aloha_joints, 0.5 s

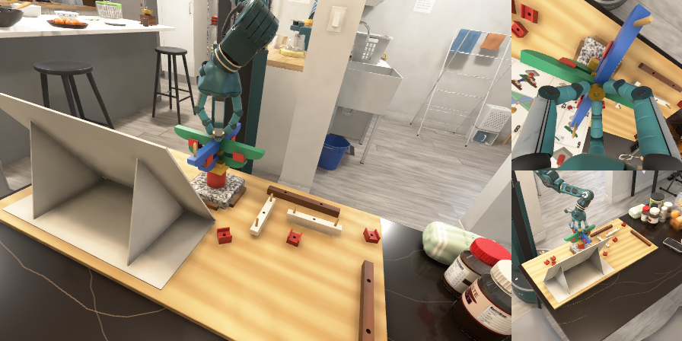R joints 0 38 49 -36 -105 -66, 545 -63 189, -1 1 -100, 47 88 0, 25, tips 0 -21 151, 18 10 151, -19 11 151. Torso joints 831. Base. Camera 1105 -48 444, -83 13 -54, 8 99 12
[0.004, 0.669, 0.848, -0.623, -1.835, -1.156, 0.17, 0.000, -0.021, 0.151, 0.018, 0.010, 0.151, -0.019, 0.011, 0.151, 0.831, 0.000, 0.000, 0.000]

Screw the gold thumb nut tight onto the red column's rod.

[0.022, 0.371, 1.371, -0.535, -1.300, -2.230, 0.16, 0.000, -0.021, 0.151, 0.017, 0.009, 0.151, -0.018, 0.010, 0.151, 0.831, 0.000, 0.000, 0.000]
